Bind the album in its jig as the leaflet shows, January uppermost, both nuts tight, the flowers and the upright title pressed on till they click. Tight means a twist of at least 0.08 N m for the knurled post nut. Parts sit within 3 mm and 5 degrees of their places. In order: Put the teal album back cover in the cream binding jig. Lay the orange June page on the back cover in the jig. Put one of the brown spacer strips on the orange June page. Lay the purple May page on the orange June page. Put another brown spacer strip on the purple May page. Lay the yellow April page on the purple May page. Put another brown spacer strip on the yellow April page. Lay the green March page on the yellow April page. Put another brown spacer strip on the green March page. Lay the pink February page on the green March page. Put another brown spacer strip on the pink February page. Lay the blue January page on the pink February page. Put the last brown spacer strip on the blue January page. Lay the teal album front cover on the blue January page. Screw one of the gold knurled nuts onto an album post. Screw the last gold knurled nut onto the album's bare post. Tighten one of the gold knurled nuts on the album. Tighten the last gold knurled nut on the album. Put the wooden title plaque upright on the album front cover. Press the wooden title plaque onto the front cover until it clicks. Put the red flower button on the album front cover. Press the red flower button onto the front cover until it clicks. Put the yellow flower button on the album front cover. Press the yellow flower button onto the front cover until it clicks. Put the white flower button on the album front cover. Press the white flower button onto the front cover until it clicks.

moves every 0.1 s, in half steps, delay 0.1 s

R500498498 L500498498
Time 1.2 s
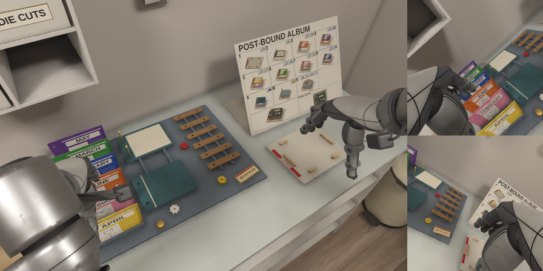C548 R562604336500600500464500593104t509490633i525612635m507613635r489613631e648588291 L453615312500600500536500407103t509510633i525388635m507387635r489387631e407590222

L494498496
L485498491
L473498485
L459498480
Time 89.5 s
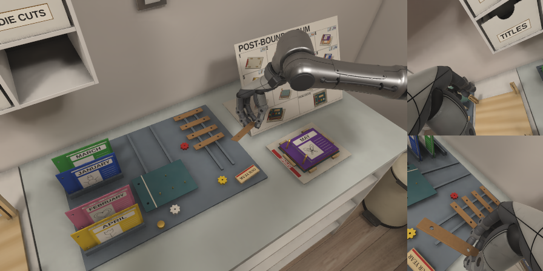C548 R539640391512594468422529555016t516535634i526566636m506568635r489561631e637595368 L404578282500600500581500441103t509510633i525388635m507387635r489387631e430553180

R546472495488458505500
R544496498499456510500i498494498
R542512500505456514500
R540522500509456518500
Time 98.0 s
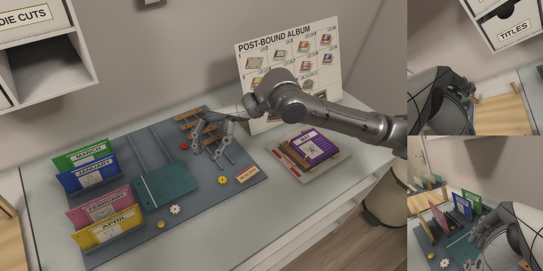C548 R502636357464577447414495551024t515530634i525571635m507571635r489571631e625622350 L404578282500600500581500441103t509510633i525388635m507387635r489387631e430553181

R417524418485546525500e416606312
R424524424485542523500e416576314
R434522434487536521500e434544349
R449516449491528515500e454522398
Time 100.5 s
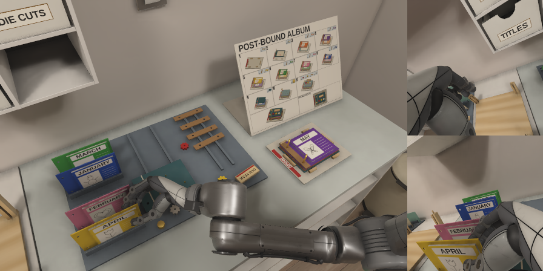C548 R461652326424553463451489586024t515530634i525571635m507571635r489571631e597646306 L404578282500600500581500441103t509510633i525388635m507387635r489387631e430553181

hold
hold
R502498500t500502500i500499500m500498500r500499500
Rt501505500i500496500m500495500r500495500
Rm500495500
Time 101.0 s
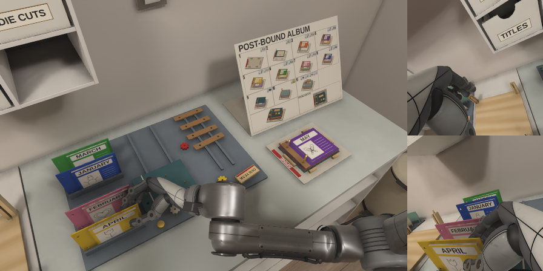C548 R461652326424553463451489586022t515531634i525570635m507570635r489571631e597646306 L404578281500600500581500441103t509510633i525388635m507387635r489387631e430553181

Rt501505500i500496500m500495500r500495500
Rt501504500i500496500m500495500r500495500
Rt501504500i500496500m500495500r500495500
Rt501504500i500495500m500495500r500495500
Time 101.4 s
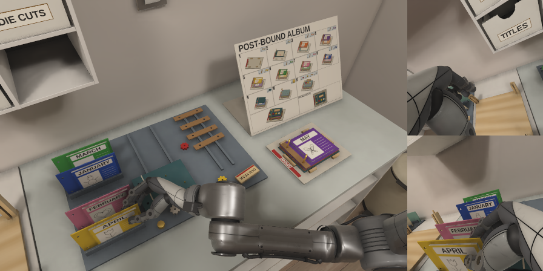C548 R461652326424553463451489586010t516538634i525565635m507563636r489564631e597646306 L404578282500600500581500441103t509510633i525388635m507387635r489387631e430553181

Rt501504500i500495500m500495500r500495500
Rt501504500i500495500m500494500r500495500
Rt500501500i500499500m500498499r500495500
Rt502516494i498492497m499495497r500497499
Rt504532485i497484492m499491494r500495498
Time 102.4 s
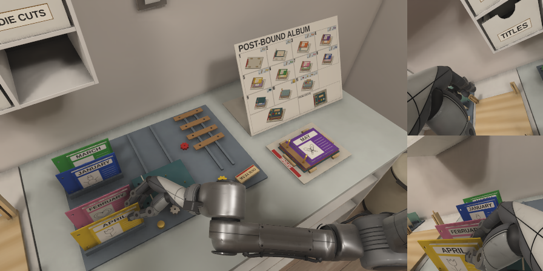C548 R461651326424553463451489586000t517543634i523559635m505559636r488558632e597646308 L404578282500600500581500441103t509510633i525388635m507387635r489387631e430553181

R516466507t505539478e507496522
R521462509t504539478m502487493r500494497e509494526
R529458514t504539478i496476488e516492531
R535454520t504539478r500495498e522492537
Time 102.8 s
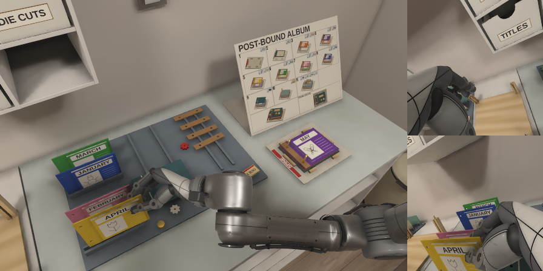C548 R464644328424553463451489587000t517543634i524560635m505557635r489555631e600645313 L404578281500600500581500441103t509510633i525388635m507387635r489387631e430553180

R543450526t504539478r500496498e528488541
R548448527t504539478e532486542
R547450525t504539478r500495498
R543454524t504539478
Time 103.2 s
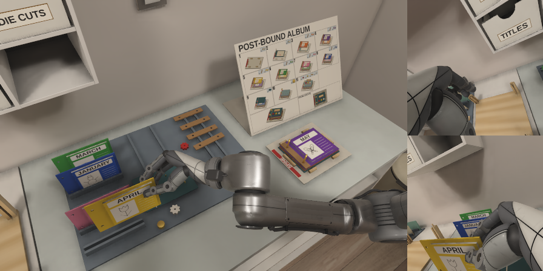C548 R473634333424553463451489587000t517543634i525560635m507558635r488556631e606642320 L404578282500600500581500441103t509510633i525388635m507387635r489387631e430553181

R533464518t504539478
R523476511t504539478
R512488505t504539478
Rt504539478
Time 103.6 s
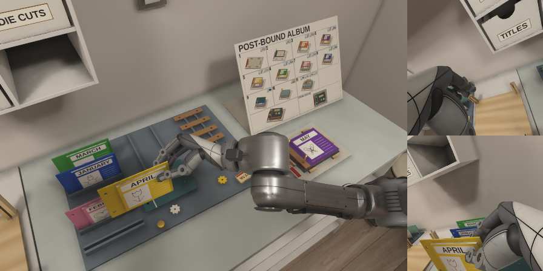C548 R480626337424553463451489587000t517543634i525560635m507558635r488556631e611640326 L404578282500600500581500441103t509510633i525388635m507387635r489387631e430553181

Rt504539478
Rt504539478
Rt504539478
Rt503539478
Rt503539478
R504498502t503539478m498488494
Rt503539478r501494497
Rt503539478
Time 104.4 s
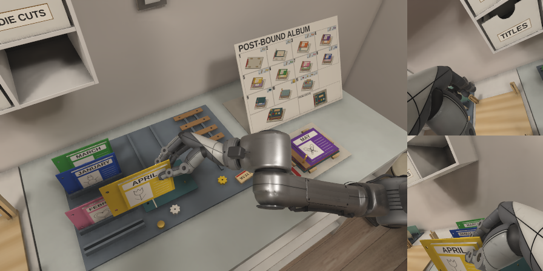C548 R481626338424553463451489586000t517543634i525560635m506558635r488556631e612639327 L404578282500600500581500441103t509510633i525388635m507387635r489387631e430553181

Rt503539479
Rt503539479r500495498
R506502504496500498500t503539479
R519504513492500496500t503539479
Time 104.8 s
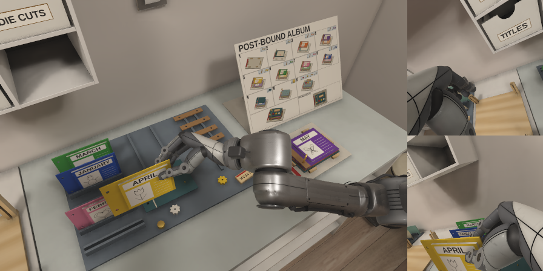C548 R481626338424553463451490587000t517543634i525560635m505558635r489556631e612639327 L404578282500600500581500441103t509510633i525388635m507387635r489387631e430553181

R536508528485500491500t503539479
R554514543479502485500t503539479
R571522556473502479500t502539479e564450565
R584528569467504476500t502539479e576432578
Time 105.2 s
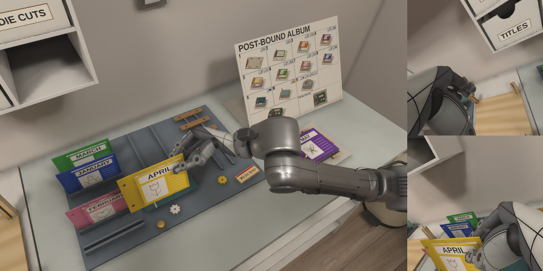C548 R490629345428554457451505587000t517543634i525560635m505558635r489556631e619635333 L404578282500600500581500441103t509510633i525388635m507387635r489387631e430553181

R590528575463504474500t502539479
R592530575462504472500t502539479
R592530575462504472500t502538479
R592530575462502472500t502538479
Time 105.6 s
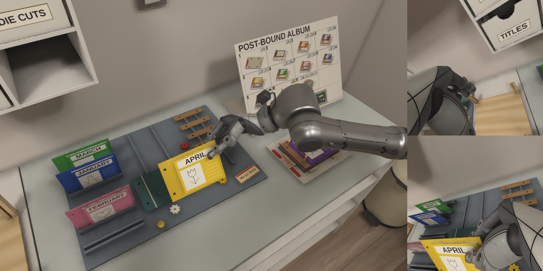C548 R509636360437553443459539582000t517543634i525560635m505558635r489556631e637619348 L404578282500600500581500441103t509510633i525388635m507387635r489387631e430553181

R594528573464502472500t502538479
R598524569465502474500t502538479
R602518562467502476500t501538479
R607510554469500480500t501538479e531434516
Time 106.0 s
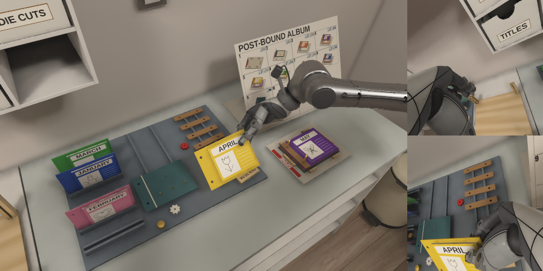C548 R531642376445546430470567568000t517543634i525560635m505557635r489556631e649597359 L404578282500600500581500441103t509510633i525388635m507387635r489387631e430553181

R611504548469500484500t501538479
R612502542471498486500t501538479
R614500540471498486500t501538479
R616500540471498486500t501538479
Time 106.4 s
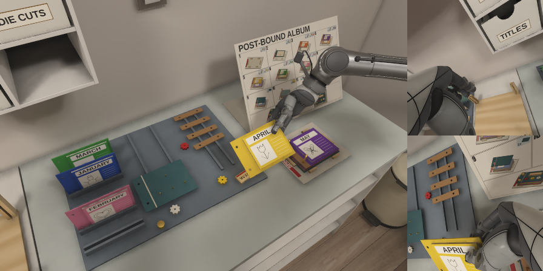C548 R555642386450535421480584551000t517543634i525560635m505557635r489556631e657584361 L404578282500600500581500441103t509510633i525388635m507387635r489387631e430553181

R618502538471498486500t501538479
R616502538469496488500t501538479
R610502534471496488500t500538479
R598502531475498487500t500538479
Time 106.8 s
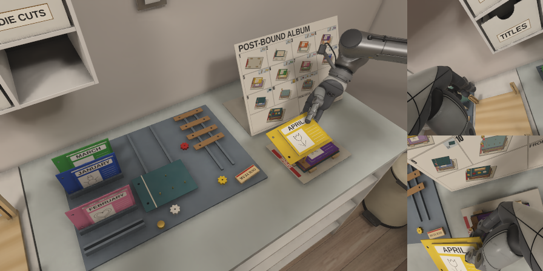C548 R580642395452521415488594531000t517543634i525560635m505557635r489556631e659578361 L404578282500600500581500441103t509510633i525388635m507387635r489387631e430553181

R581502524479498491500t500538479
R559502515486496493500t500538479
R538502506490496495500t500538479
R520502501t500538479
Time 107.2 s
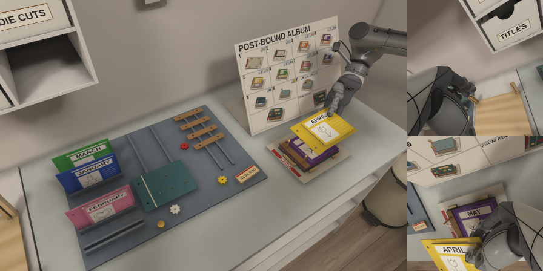C548 R596642400454513412493598518000t517543634i525560635m505557635r489556631e656577364 L404578282500600500581500441103t509510633i525388635m507387635r489387631e430553181

R510502497t500538479
Rt500538479
R500498496500500498500t500538479
Rt499538479
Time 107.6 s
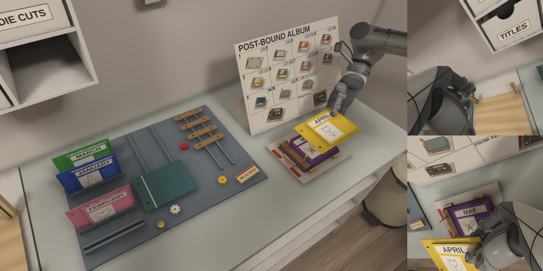C548 R598642400455512412494599516000t517543634i525560635m505557635r489556631e655578364 L404578282500600500581500441103t509510633i525388635m507387635r489387631e430553181

Rt499538479
R500502500t499538479
R498508502t499538479
R494516504t499538479
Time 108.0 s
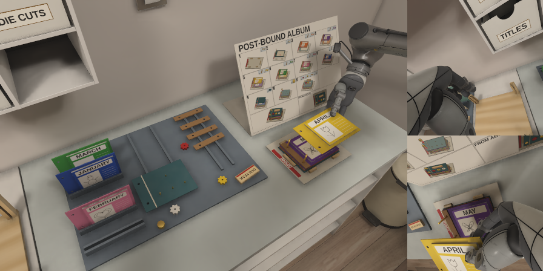C548 R597643401455512412495599516000t517543634i525560635m505557635r489556631e655578365 L404578282500600500581500441103t509510633i525388635m507387635r489387631e430553181

R490526509t499538479
R489532513t499538479i496475487
R489534515498500500500t499538479
R491532511t498538479
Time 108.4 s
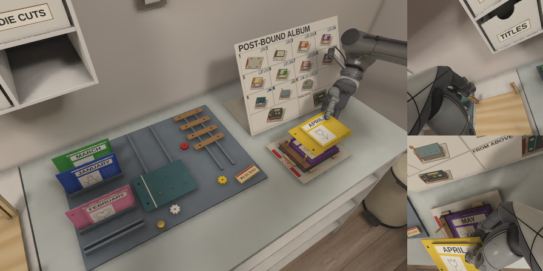C548 R595649403455511412494599515000t517543634i524560635m505557635r489555631e650583366 L404578282500600500581500441103t509510633i525388635m507387635r489387631e430553181

R492526506t498538479
R496516502t498538479
R500508498t498538479
R502502496t498538479
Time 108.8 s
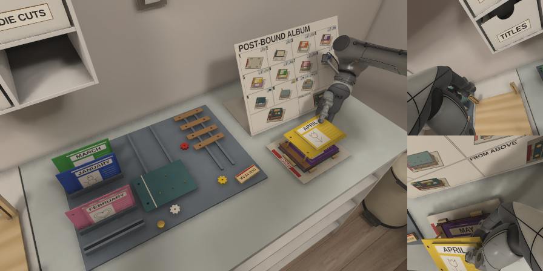C548 R594654405455510411494599514000t517543634i524560635m505557635r489555631e643588368 L404578282500600500581500441103t509510633i525388635m507387635r489387631e430553181

Rt498538479
Rt498538479
Rt497538479
Rt497538479
Rt497538479
Rt497538479
R498496496t497538479
Rt497538479
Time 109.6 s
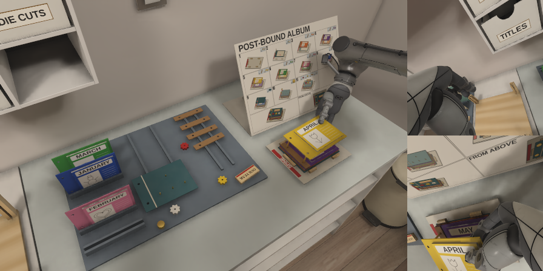C548 R594655405455511412495599515000t517543634i524560635m505557635r489555631e643588368 L404578282500600500581500441103t509510633i525388635m507387635r489387631e430553181

Rt496538479
Rt496538479
Rt496538479
R502498496500500502500t496538479m501488494
Rt496538479
Rt496538479
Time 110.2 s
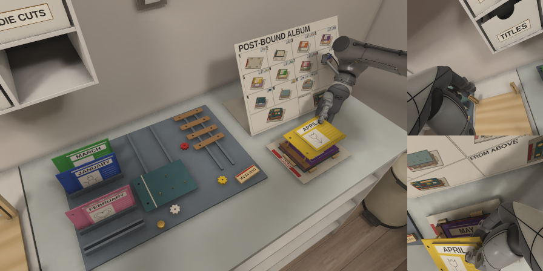C548 R594655405455511412494599515000t517543634i524560635m505557635r489555631e644589368 L404578282500600500581500441103t509510633i525388635m507387635r489387631e430553181

R500500498502500502500t496538479m500489494
R500502498502500504500t496538479
R502504498t495537479
R500506498t495537479m500490495
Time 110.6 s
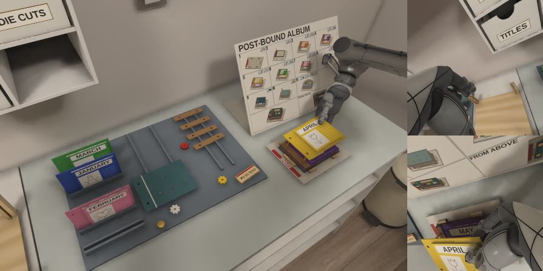C548 R594655405454511412492598516000t517543634i524560635m506557635r489555631e644589367 L404578282500600500581500441103t509510633i525388635m507387635r489387631e430553181

R500508498t495538479
R500508496t495538479
R502508496t495538479
R502506498t495537479
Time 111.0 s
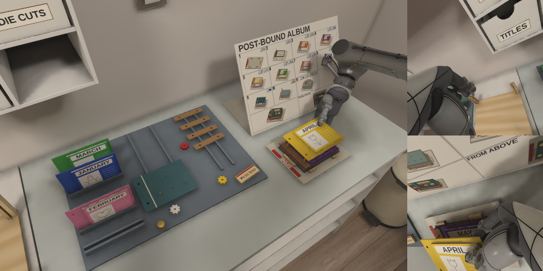C548 R594658405454510412492598515000t517542633i524560635m507557635r489555631e642590368 L404578282500600500581500441103t509510633i525388635m507387635r489387631e430553181

Rt495537480
Rt495537480
Rt495538480
Rt495538480
Rt495537480
R500498496502500500500t494537480
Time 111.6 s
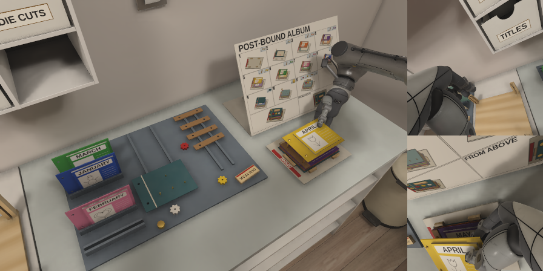C548 R594659405454510412492598516000t517542633i524560635m507557635r489555631e642591368 L404578282500600500581500441103t509510633i525388635m507387635r489387631e430553181

R500498496502500498500t494537480
R500498496502500496500t494537480
R500500498504500494500t494537480i496476488
R500500498506500494500t494537480
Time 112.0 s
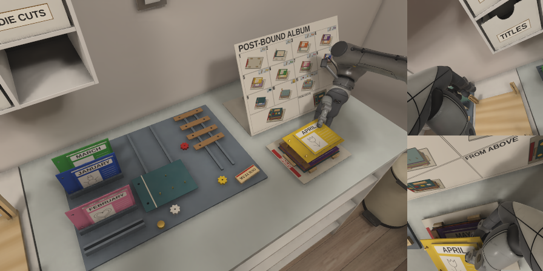C548 R594659405455513412494598517000t517542633i524559635m507557635r489555631e642591367 L404578282500600500581500441103t509510633i525388635m507387635r489387631e430553181

R498500496506500492500t494538479i496477488m499491495
R500502496504500492500t495538479i495479489
R498502496504500494500t495538479
R498500496504500494500t494537480i496477488m500490495
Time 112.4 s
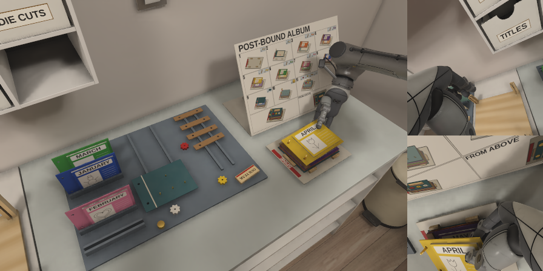C548 R594660405456518412500598520000t517542633i524560635m506558635r489555631e644589367 L404578282500600500581500441103t509510633i525388635m507387635r489387631e430553181

R500500496504500494500t494537480i497475487
R500500498504500494500t494537480i496476488
Rt498528487i497482492m499493497r500496498
Rt498510497i499494498m500498499r500499499
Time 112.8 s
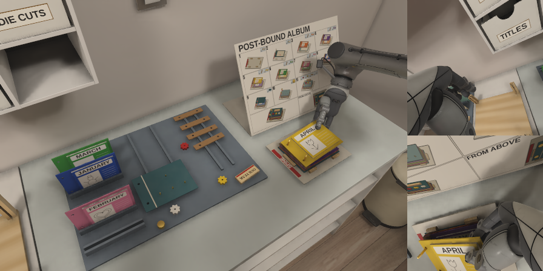C548 R593661405457522413504597523000t517542633i526559635m507557635r489556631e645588367 L404578282500600500581500441103t509510633i525388635m507387635r489387631e430553181

Rt500501500i498501500m500501500r500499500
Rt500501499i497502500r500500499
R502498496t500501499i499502500m500502500r500501500
Rt500501499i500501500r500502500
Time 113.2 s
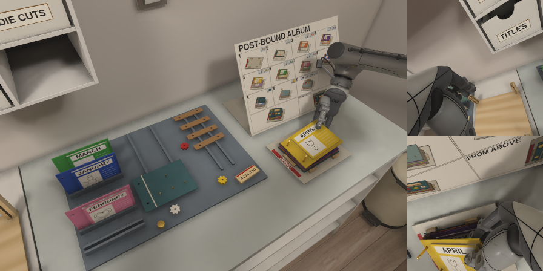C548 R593661405457522413505597523004t517539634i525561635m507558635r489556631e645588367 L404578282500600500581500441103t509510633i525388635m507387635r489387631e430553181

Rt500499499i500503500m500505500r500503500
Rt499496500i500505500m500510500r500507500
Rm500511500r500508500
R502500498500500500500i500502500m500512502
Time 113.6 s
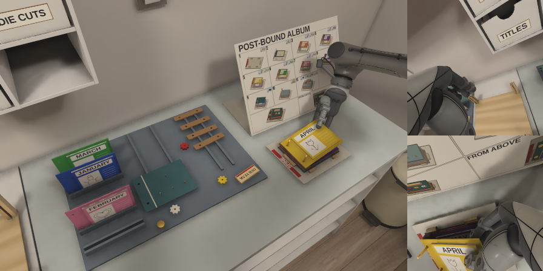C548 R593660405457523413504597523009t516536634i525565635m506558633r489562631e645588367 L404578282500600500581500441103t509510633i525388635m507387635r489387631e430553181

Rm500513503
R500502496500500500500t500500501m500513504
R502502498m500514505
R504504498t500501500m500515505
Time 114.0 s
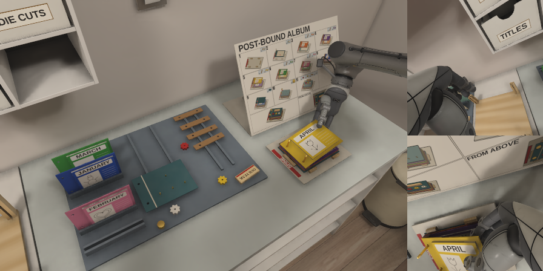C548 R594660405457523413505597524013t516535634i525566635m506561632r489566631e645588367 L404578282500600500581500441103t509510633i525388635m507387635r489387631e430553181

R506504500m500515505
R512504501m501515505
R518504505m501515505
R525502511m501514504
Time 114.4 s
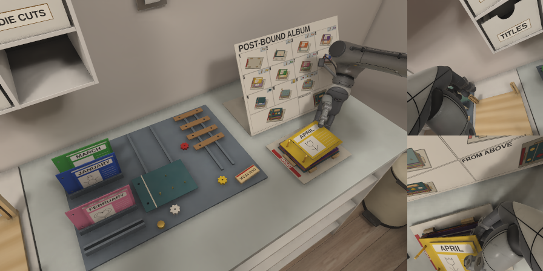C548 R596660406457523413505597523014t516536634i525566635m506566635r489566631e645588367 L404578282500600500581500441103t509510633i525388635m507387635r489387631e430553181

R531500516
R535494516m500507502
R537488514m500498500
R530472506502498500500m500490497
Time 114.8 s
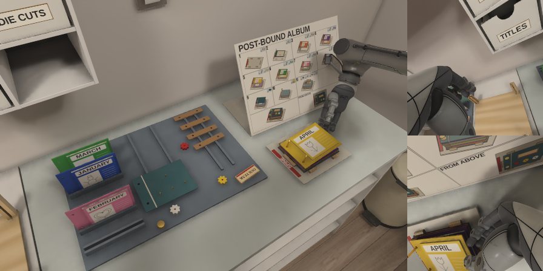C548 R602660410457523413505597523020t516536634i525566635m507577639r489566631e643588369 L404578282500600500581500441103t509510633i525388635m507387635r489387631e430553181

R520460497504496502500t499496500i500503500m500493497r500503500
R499454486508490506500t499493500i500506500m499500498r500507500
R477452479512484507500t499493500i500507500m500504499r500507500
R453460475521476511500m500503500
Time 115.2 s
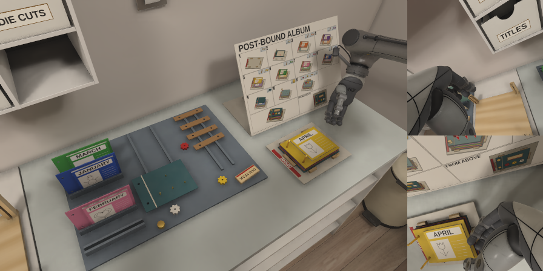C548 R604652409461526412501596528024t515531634i525570635m506571635r489571631e648583368 L404578282500600500581500441103t509510633i525388635m507387635r489387631e430553180

R432472470527468515500
R422480468529464518500
R416482469531464520500
R414484469533462520500
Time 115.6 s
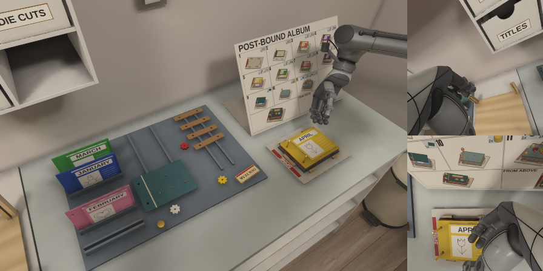C548 R590647403480541411482588545029t515528634i525573635m507573635r489574631e653578366 L404578282500600500581500441103t509510633i525388635m507387635r489387631e430553181

R416484469533462518500
R416484467531462518500
R416484467531462520500
R416484467533464520500
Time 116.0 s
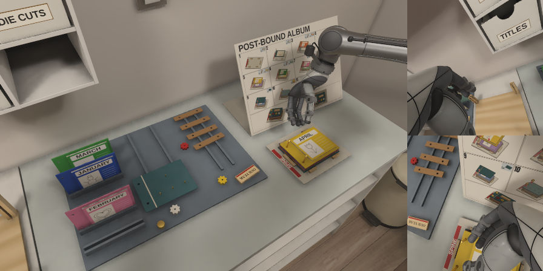C548 R572645397498560420455571555029t515528634i525573635m507573635r489574631e652579366 L404578282500600500581500441103t509510633i525388635m507387635r489387631e430553181

R418488468533466518500
R417494477535474514500
R415504487539484512500
R412516499542496508500
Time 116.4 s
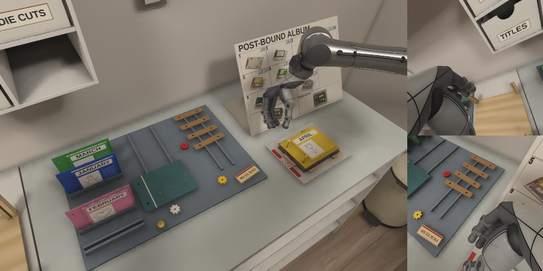C548 R554644393507580440435550558029t515528634i525573635m507573635r489574631e647583368 L404578282500600500581500441103t509510633i525388635m507387635r489387631e430553181

R408528511546506503500
R407534519548514503500
R405538523548520503500
R413538523546522503500
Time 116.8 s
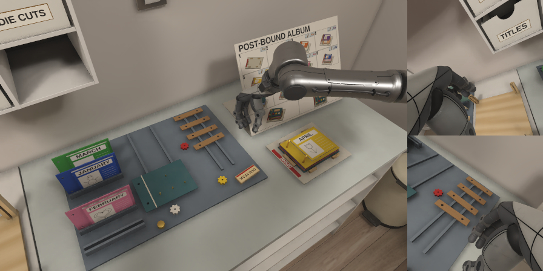C548 R534651397503595470438525574029t515528634i525573635m507573635r489574631e636595368 L404578282500600500581500441103t509510633i525388635m507387635r489387631e430553181

R423534520542518502500
R443528515532514500500
R461520510522510501500
R478512505514506501500
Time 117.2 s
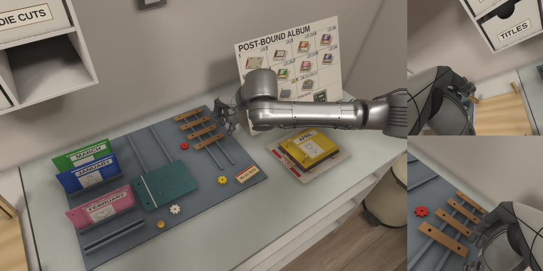C548 R518658403500600495447504585029t515528634i525573635m507573635r489574631e621610365 L404578282500600500581500441103t509510633i525388635m507387635r489387631e430553181

R492506502508504502500
R500502500
hold
hold
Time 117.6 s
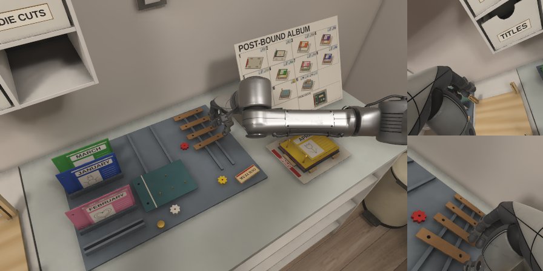C548 R516659404499600500449499586029t515528634i525573635m507573635r489574631e617613363 L404578282500600500581500441103t509510633i525388635m507387635r489387631e430553180

hold
hold
R502500500
hold
R502500500
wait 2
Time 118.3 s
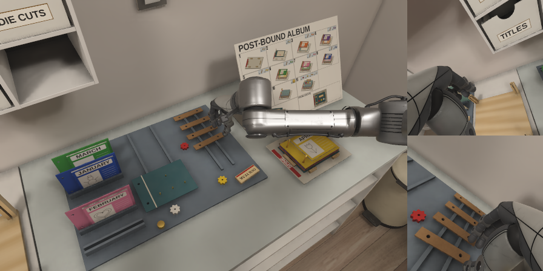C548 R516660404499600500449499586029t515528634i525573635m507573635r489574631e617613363 L404578282500600500581500441103t509510633i525388635m507387635r489387631e430553180

R502500500
R502504500500498498500
R502510500
R502512502500496500500
R502516502
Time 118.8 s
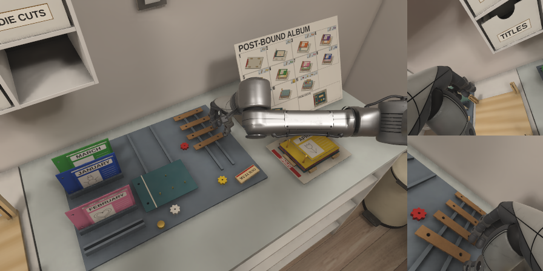C548 R516661404500600500448500585029t515528634i525573635m507573635r489574631e617613363 L404578282500600500581500441103t509510633i525388635m507387635r489387631e430553180

R502518500
R502520498
R500518498
R500514498
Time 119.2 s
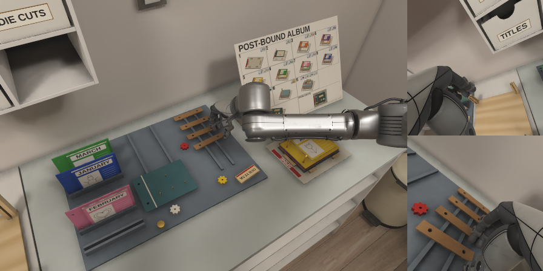C548 R516666405500600500447500585029t515528634i525573635m507573635r489574631e617614362 L404578282500600500581500441103t509510633i525388635m507387635r489387631e430553180

R502512498500500500500
R502508498
hold
R500500500
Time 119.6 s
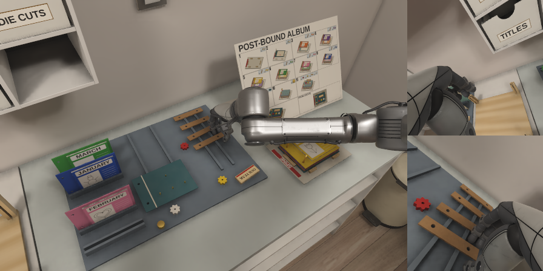C548 R516669404500600500447500585029t515528634i525573635m507573635r489574631e617616361 L404578282500600500581500441103t509510633i525388635m507387635r489387631e430553180

Rt500502500i500499500m500498500r500499500
Rt501505500i500496500m500495500r500496500
Rm500495500
Rt501505500i500496500m500495500r500496500
